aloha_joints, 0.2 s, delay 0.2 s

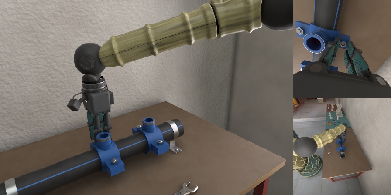R joints 103 20 68 82 105 74 -35, 838 10 100, 0 0 -100, 100 5 0, 24. Torso joints 600. Camera 250 182 453, 80 -46 -37, -51 -86 -4
[1.801, 0.347, 1.186, 1.436, 1.834, 1.300, -0.606, 0.21, 0.600]

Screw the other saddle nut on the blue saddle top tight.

[1.797, 0.304, 1.191, 1.415, 1.840, 1.301, -0.585, 0.21, 0.600]
